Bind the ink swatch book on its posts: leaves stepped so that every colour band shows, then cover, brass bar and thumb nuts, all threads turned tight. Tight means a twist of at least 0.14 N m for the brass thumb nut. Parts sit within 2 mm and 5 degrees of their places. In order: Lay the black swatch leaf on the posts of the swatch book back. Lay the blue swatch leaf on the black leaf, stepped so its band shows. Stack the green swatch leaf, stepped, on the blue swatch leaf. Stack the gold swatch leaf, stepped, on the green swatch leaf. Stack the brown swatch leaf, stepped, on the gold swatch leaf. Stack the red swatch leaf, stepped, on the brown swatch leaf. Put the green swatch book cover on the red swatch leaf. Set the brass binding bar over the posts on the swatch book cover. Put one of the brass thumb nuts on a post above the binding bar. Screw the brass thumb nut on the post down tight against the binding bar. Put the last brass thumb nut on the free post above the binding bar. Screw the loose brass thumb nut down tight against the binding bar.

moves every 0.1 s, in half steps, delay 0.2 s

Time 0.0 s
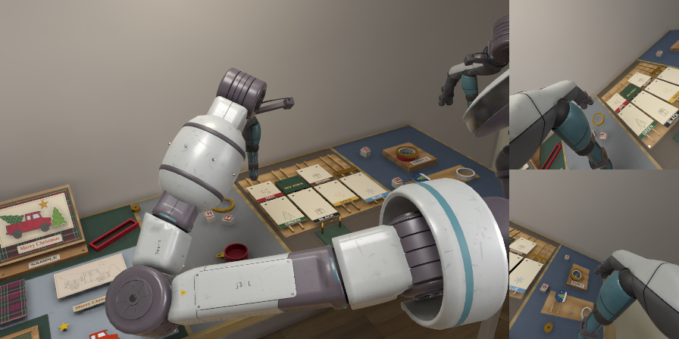C531 R631643557499600501479499598119t521486652i530630654m506630655e744629516 L487650515500600500521500402119t521513652i530370654m506370654e443661409

hold
B498502501
B494507504
B488513509
B482520513
B477525516
B473529519
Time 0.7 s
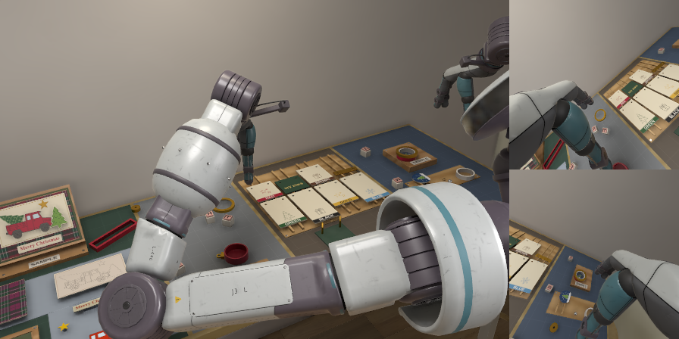C531 R626643554499600500477500597119t521486652i530630654m506630655e741629514 L482650509500600499523499403119t521513652i530370654m506370654e441661404

B471532521
B469534522
B469534522
B470532521
B473530519
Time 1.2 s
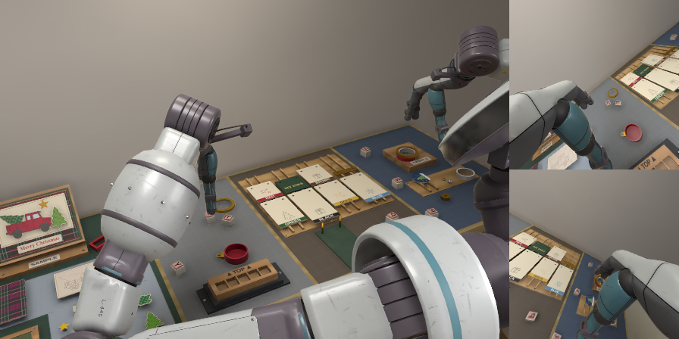C531 R600643535499600500470499595119t521486652i530630654m506630655e719629505 L461650479500600500530500405119t521513652i530370654m506370654e428661374

B476526517
B481521514
B486515510
B492509506
hold
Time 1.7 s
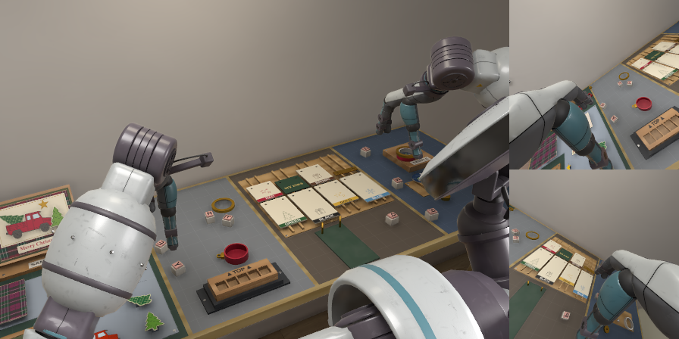C531 R580643517500600501464499593119t521486652i530630654m506630655e699629495 L444650452500600500536500407119t521513652i530370654m506370654e418661344

hold
hold
hold
hold
hold
